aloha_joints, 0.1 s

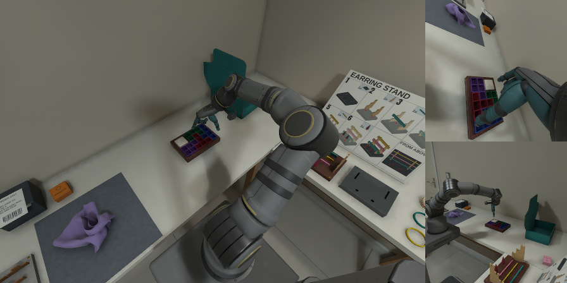R joints 95 48 70 96 -9 56 -77, 425 -218 957, 0 0 -100, 71 71 0, 60, tips 13 -10 103, 13 89 104, 5 36 62. Torso joints 537. Base. Camera -2 108 1506, 49 -42 -76, -65 -76 0
[1.660, 0.836, 1.218, 1.680, -0.165, 0.986, -1.336, 0.75, 0.013, -0.010, 0.103, 0.013, 0.089, 0.104, 0.005, 0.036, 0.062, 0.537, 0.000, 0.000, 0.000]

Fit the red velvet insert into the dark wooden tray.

done
